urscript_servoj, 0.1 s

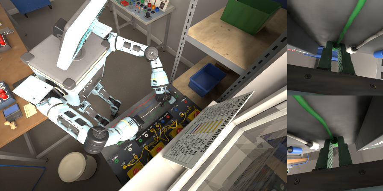R joints 109 12 -130 83 96 -98 8, 405 -226 15, -34 -69 -64, 90 -44 0, 12. L joints 105 19 -124 70 48 -79 -49, 631 292 15, 41 64 -65, -84 54 0, 12. Torso joints 429. Base. Camera 645 -311 983, -23 44 -87, 90 44 -1
servoj([1.8937, 0.2044, -2.2642, 1.4567, 1.6813, -1.7172, 0.1367]) # right
rq_move(226) # right
servoj([1.8336, 0.3237, -2.1672, 1.2230, 0.8307, -1.3828, -0.8612]) # left
rq_move(226) # left
set_torso([0.429])
set_base([0.000, 0.000, 0.0000])

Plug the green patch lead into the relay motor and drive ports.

servoj([1.9317, 0.2469, -2.2457, 1.5270, 1.6750, -1.6957, 0.1871]) # right
rq_move(254) # right
servoj([1.8698, 0.3504, -2.1270, 1.2868, 0.8692, -1.4133, -0.8464]) # left
rq_move(255) # left
set_base([0.000, 0.000, 0.0001])
